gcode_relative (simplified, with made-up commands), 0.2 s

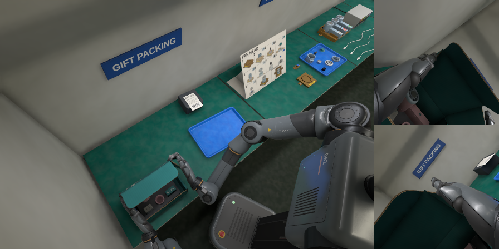R 570 59 967, 88 46 12, 45 -88 13, 0, tips 69 94 79, 27 82 105, 6 87 111, -16 87 109. L 592 208 947, 22 -97 12, -97 -23 -8, 29, tips 59 -103 74, 33 -143 95, 6 -154 100, -22 -144 97. Base. Camera 382 272 1838, 21 -45 -87, -89 -46 2

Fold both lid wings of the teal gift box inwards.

T1 G91 G1 X0.0 Y-1.5 Z1.0 A-0.3 B-0.1 C0.0 S0.0
T1 M100 (thumb) -1.5 0.2 0.1
T1 M100 (ring) 0.0 -2.2 -2.0
T2 G91 G1 X0.1 Y0.6 Z-0.4 A0.0 B0.0 C0.0 S25.9
T2 M100 (thumb) -0.3 -1.2 0.0
T2 M100 (index) -0.6 0.3 1.2
